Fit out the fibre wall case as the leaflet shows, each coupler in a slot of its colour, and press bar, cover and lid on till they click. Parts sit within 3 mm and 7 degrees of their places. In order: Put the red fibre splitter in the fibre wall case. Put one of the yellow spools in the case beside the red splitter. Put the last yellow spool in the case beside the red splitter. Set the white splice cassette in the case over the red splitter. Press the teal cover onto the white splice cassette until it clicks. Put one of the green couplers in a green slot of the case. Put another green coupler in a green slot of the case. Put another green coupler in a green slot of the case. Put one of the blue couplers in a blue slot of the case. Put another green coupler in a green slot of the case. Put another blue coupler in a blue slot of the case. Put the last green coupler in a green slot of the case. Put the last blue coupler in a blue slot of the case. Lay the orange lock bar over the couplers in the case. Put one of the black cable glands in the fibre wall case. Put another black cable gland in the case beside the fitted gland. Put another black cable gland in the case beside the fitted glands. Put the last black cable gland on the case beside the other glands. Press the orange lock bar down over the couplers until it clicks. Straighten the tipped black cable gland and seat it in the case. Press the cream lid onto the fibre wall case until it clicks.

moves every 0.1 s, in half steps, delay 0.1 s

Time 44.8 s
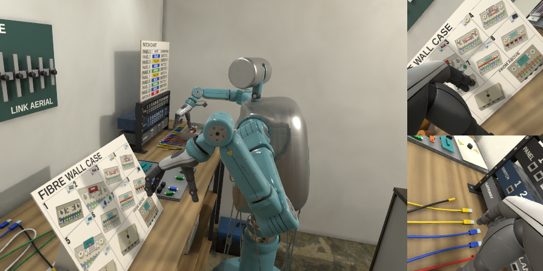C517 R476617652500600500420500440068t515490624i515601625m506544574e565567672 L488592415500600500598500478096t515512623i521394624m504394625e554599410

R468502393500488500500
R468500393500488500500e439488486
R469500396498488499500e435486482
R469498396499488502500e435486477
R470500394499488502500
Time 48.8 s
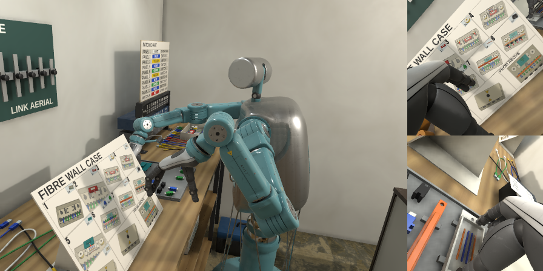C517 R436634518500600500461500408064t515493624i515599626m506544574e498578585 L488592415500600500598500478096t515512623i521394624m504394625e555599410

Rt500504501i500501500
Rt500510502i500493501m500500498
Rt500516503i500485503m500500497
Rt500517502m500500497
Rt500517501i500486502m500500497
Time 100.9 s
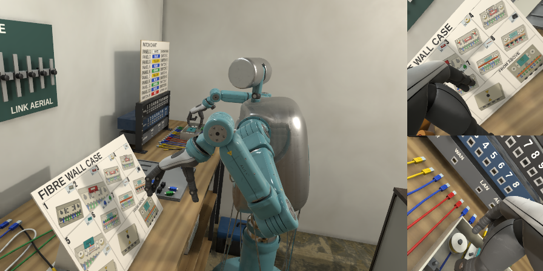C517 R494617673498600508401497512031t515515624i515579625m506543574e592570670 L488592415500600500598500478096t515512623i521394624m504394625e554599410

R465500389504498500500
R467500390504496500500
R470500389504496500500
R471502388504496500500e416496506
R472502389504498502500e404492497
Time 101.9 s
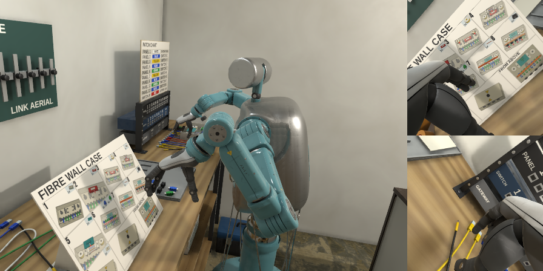C517 R480617615497599517400496506031t515515624i515579625m506543574e550568669 L488592415500600500598500478096t515512623i521394624m504394625e554599410

R482500387
R485502386504498500500e384494419
R487504387504496500500e393494406
R487510387506496501500e403500400
R486516389506496501500e416506393
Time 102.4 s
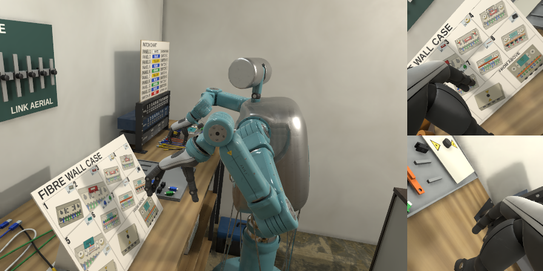C517 R476618583496597522400495503031t515515624i515579625m506543574e514567644 L488592415500600500598500478096t515512623i521394624m504394625e554599410

R487522396e433512400
R490530411504498502500e450518411
R492538437504498502500
R496544464502496501500
R498536486
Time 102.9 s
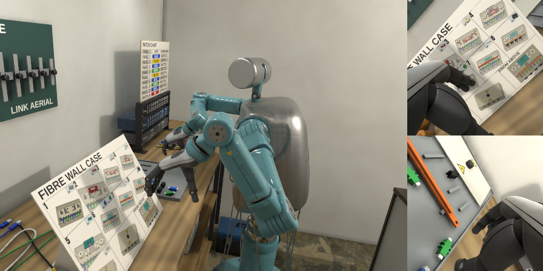C517 R473625563494597526400494501031t515515624i515579625m506543574e503571625 L488592415500600500598500478096t515512623i521394624m504394625e554599410

R500518496
hold
hold
hold
R499496502490500497500t500503500i500497500
R498496504479498496500t500508500i500492500
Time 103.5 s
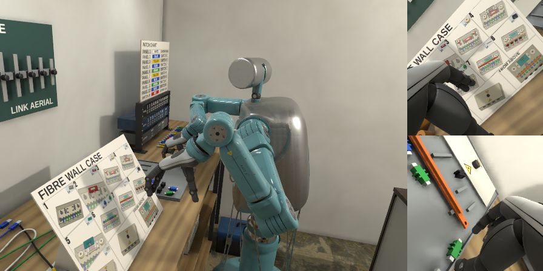C517 R473629562494597525400494500031t515515624i515579625m506543574e502574623 L488592415500600500598500478096t515512623i521394624m504394625e554599410

R499496506474496493500i500491500
R501496507474496493500t500504500i500496500m500500499
R501494507476498494500t500499500i500499500m499500500
R500492504479498496500t500503500i500496500
R499494502m500500501
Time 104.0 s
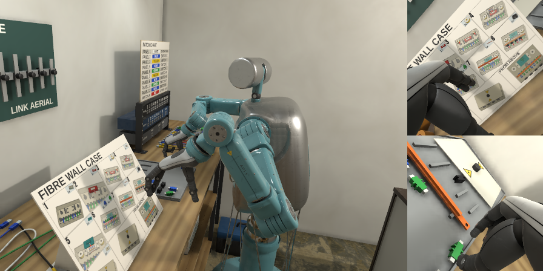C517 R473627563499600503400499498021t515521624i516571625m506543574e508577636 L488592415500600500598500478096t515512623i521394624m504394625e554599410

Rt500504500
R500500500t500502500i500498500
Rt500506499i500493499m500500498
Rt499500500i500499500m500500499
R500510500t500504499i500496499
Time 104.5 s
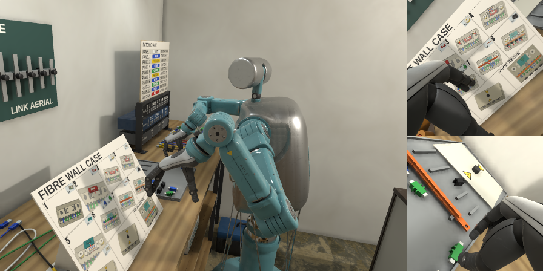C517 R473627563500600500400500498013t515526624i516566625m506543574e509577637 L488592415500600500598500478096t515512623i521394624m504394625e554599410

R500526500t500499500i500503500m500500501e502508501
R500536500e502514501
R500534500i499503501e502516501
R500526500t500499501
hold
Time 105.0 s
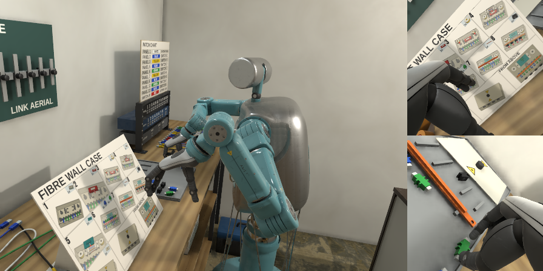C517 R473633563500600500400500498013t515527624i516566625m506543574e509580636 L488592415500600500598500478096t515512623i521394624m504394625e554599410

hold
Rt500503500i500496500
Rt500506500i500494500
Ri501494500
Rt500502499i500497499
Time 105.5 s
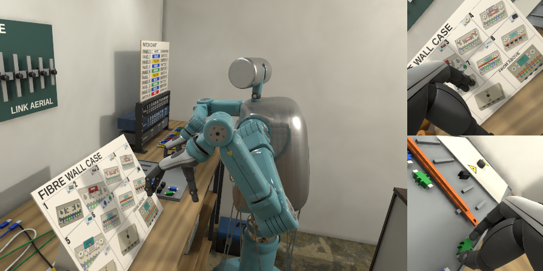C517 R473634563499600500400499498011t515528625i515565626m506543574e509580636 L488592415500600500598500478096t515512623i521394624m504394625e554599410

Rt500506498i501493498m500500499
Rt500508498i501491497m500500497
R502504501t501508498
Rm500500497
Rm500500497
hold
Rm500500497
hold
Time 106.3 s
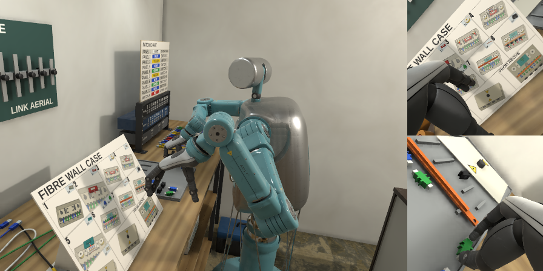C517 R473634563499600500400499498012t515528625i515565626m507544569e509580636 L488592415500600500598500478096t515512623i521394624m504394625e554599410

R500504500499508497500m500500497
R497502501498522499500
R494502499500532500500
R492502498500536500500m500501498
R495502497500528500500t501507498i501493498m500501499
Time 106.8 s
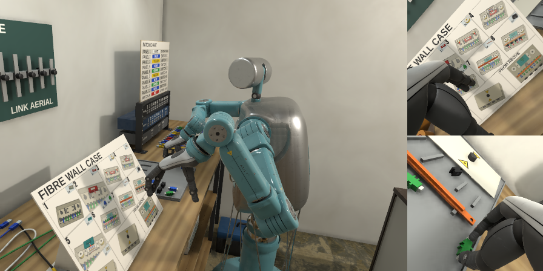C517 R472634563500600500401500514012t515527625i515564626m507544566e508581633 L488592415500600500598500478096t515512623i521394624m504394625e554599410

R498500499501516498500t501502499i501499499m500500502
R500498500t500499500i500503500m500499504
Rt500492500i500511500m500499508
Rt500486500i500516500
Rt500489500i500511500m499500505
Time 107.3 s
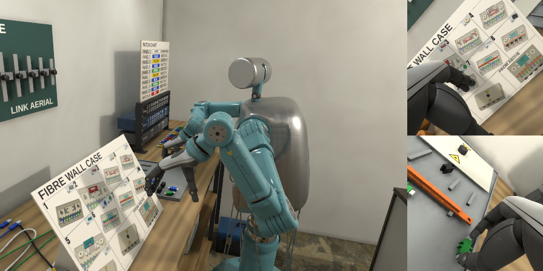C517 R472634563500600500403500524024t515520624i515574626m507543572e506583630 L488592415500600500598500478096t515512623i521394624m504394625e554599410

hold
Rt500499500m500500501
hold
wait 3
R500510500
R503520499t500503500i500497500
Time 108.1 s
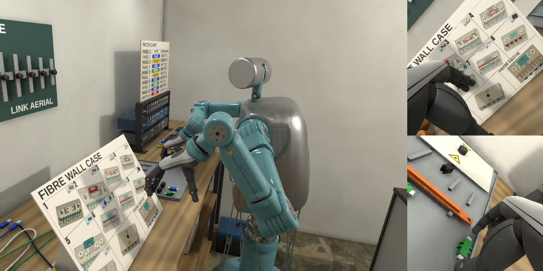C517 R472634563500600500403500524031t515515624i515579625m506543574e506583630 L488592415500600500598500478096t515512623i521394624m504394625e554599410

R503516499t500505500i500495500
Rt500505500i500495500
R500502500t500505500i500495500
Rt500504500i500495500
Rt500504500i500494500
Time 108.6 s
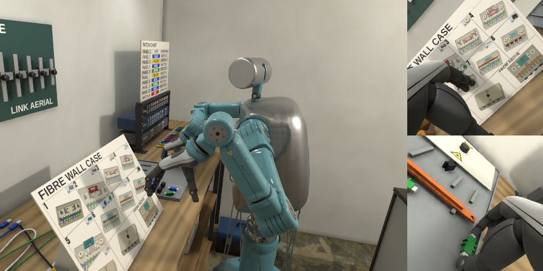C517 R472636562500600500403500524023t515521625i515574626m506543574e506584629 L488592415500600500598500478096t515512623i521394624m504394625e554599410

Rt500502499i500496499
Rt500507498i501492498m500500498
Rt501512497i502488497m500500497
Rt501513498i502487498m500500497
Rm500500497
Rm500500497
Rm500500497
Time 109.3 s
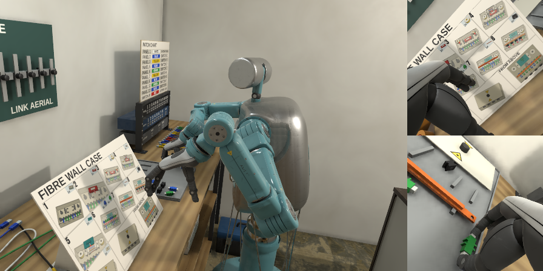C517 R472636563500600500403500524021t515522624i516572625m506543570e506584629 L488592415500600500598500478096t515512623i521394624m504394625e554599410

Rm500500497
hold
Rm500500497
R500490500e497486501
R500466500m500500497
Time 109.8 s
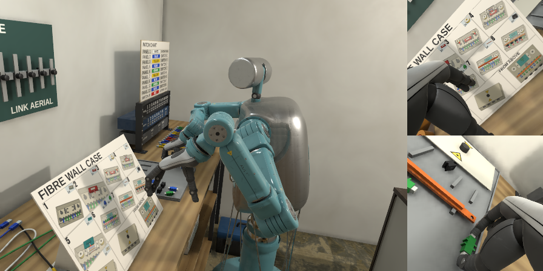C517 R472636563500600500403500524021t515522624i516572626m507544565e506583629 L488592415500600500598500478096t515512623i521394624m504394625e554599410

R500438504
R504418513500498500500
R510422537m500501499
R518444568e537464567
R522468595e559476590
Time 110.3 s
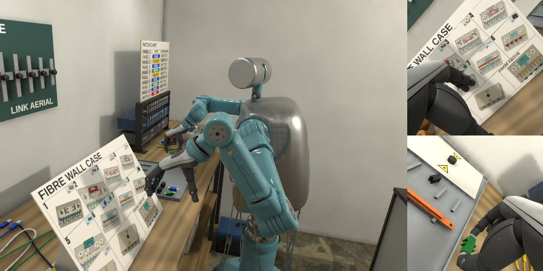C517 R474619570500600500403500523021t515522624i516572626m507544563e509574637 L488592415500600500598500478096t515512623i521394624m504394625e554599410

R526486606e576490596
R528498607500498500500e590498595
R529500608e603498588
R529500608e613498582
R529502608e620496569
